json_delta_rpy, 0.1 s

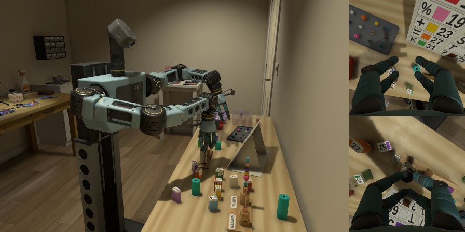R 441 129 95, 0 1 -100, -64 77 1, 17, tips 19 -16 130, 19 17 131, -19 5 126, -19 -5 126. L 442 388 171, 32 13 -94, 38 -93 0, 33, tips 19 25 131, 19 -25 131, -19 -25 131, -19 25 131. Base. Camera 826 -926 575, -45 85 -28, 89 46 -1

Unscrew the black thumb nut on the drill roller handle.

{"right": {"position": {"x": -3.6, "y": 1.8, "z": 0.2}, "rotation": {"roll": -0.1, "pitch": 0.3, "yaw": 11.2}, "grip": 0.02}}
